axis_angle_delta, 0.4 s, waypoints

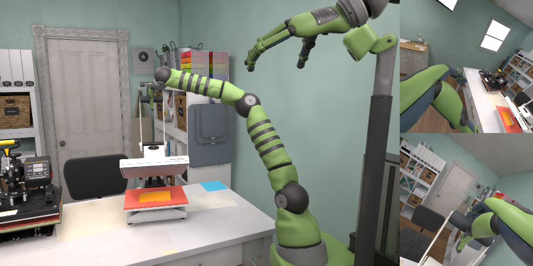R 420 -858 559, -3 -52 -85, -5 -85 52, 36, tips 15 15 147, 23 65 144, 6 66 144. L 351 22 713, 3 -77 -64, -100 -4 0, 118, tips 15 27 141, 23 -110 144, 6 -110 144. Camera 758 545 681, -38 -90 -18, -92 39 0

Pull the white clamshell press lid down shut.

right position: 0.0 0.0 0.0; rotation: -0.99 0.12 -0.02 0.6; gripper: 0.7; thumb: 0.1 2.5 0.0; index: -0.2 -1.5 -0.5; middle: 0.0 -0.7 -0.3
left position: 0.0 -0.1 0.0; rotation: -0.47 -0.82 0.33 0.1
